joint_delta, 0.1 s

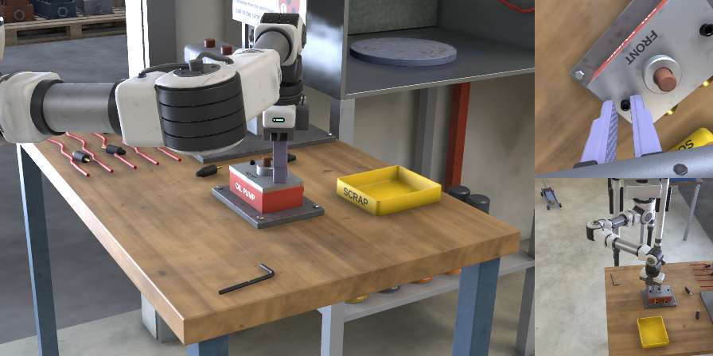R joints 58 96 -86 110 -84 91 -95, 709 -22 74, 1 0 -100, 54 84 1, 15. Torso joints 583. Base. Camera 111 -1075 528, 45 82 -36, 88 -48 1

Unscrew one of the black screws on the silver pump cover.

R502510493501506489814500
